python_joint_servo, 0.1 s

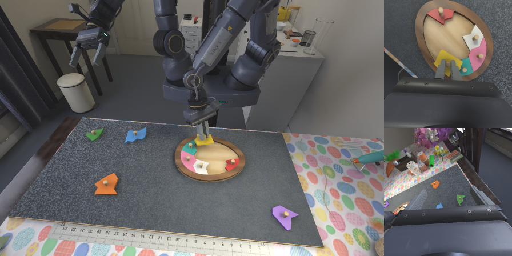R joints 47 -19 -24 132 67 45 77, 290 -459 294, 85 -9 -52, -25 -94 -25, 110. L joints -44 54 -1 107 -52 45 128, 393 -22 77, 26 23 -94, 66 -75 0, 13. Torso joints 500. Base. Camera 870 -42 593, -71 -4 -71, -8 100 3
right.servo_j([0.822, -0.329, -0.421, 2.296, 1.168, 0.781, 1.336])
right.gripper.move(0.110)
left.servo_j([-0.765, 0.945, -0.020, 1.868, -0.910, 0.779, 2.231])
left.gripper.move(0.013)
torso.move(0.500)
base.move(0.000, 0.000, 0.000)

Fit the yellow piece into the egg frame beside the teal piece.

left.servo_j([-0.764, 0.952, -0.023, 1.868, -0.914, 0.771, 2.233])
left.gripper.move(0.000)
